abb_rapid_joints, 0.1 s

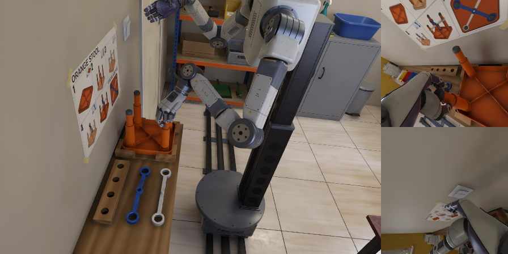R joints 26 32 -12 124 -105 56 -81, 506 -66 544, -3 99 14, 90 8 -43, 96, tips 15 -12 123, 21 106 124, 4 106 125, -13 107 122, -28 104 102. L joints 12 33 -42 123 -5 -108 87, 425 222 180, 0 0 -100, -70 -71 0, 24, tips 15 -26 124, 24 -65 125, 6 -66 125, -10 -40 66, -21 -39 59. Torso joints 886. Base. Camera 347 1073 839, -2 -78 -62, -99 -5 10
T_ROB_R: MoveAbsJ [25.9,31.6,-11.8,124.2,-105.0,56.3,-81.4], vmax, fine, tool0;
T_ROB_R: g_MoveTo 96.0;
T_ROB_R: Set_thumb [14.9,-12.0,123.1];
T_ROB_R: Set_index [21.1,105.6,124.2];
T_ROB_R: Set_middle [3.9,106.3,125.3];
T_ROB_R: Set_ring [-12.6,106.7,121.6];
T_ROB_R: Set_little [-28.1,104.4,102.2];
T_ROB_L: MoveAbsJ [11.6,33.1,-41.7,122.9,-5.1,-107.6,86.6], vmax, fine, tool0;
T_ROB_L: g_MoveTo 24.3;
T_ROB_L: Set_thumb [14.8,-26.5,124.0];
T_ROB_L: Set_index [24.2,-65.2,125.4];
T_ROB_L: Set_middle [6.3,-66.3,124.7];
T_ROB_L: Set_ring [-10.1,-40.4,66.3];
T_ROB_L: Set_little [-21.2,-39.0,59.2];
Set_torso [886.2];
Set_base [0.0,0.0,0.0];

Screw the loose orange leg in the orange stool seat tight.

T_ROB_L: MoveAbsJ [11.5,34.1,-41.9,123.5,-4.4,-106.0,85.3], vmax, fine, tool0;
T_ROB_L: g_MoveTo 18.5;
T_ROB_L: Set_thumb [14.8,-28.8,124.0];
T_ROB_L: Set_index [24.1,-62.5,125.3];
T_ROB_L: Set_middle [6.3,-62.4,124.7];
T_ROB_L: Set_ring [-10.3,-40.7,65.6];
T_ROB_L: Set_little [-20.8,-39.1,59.4];
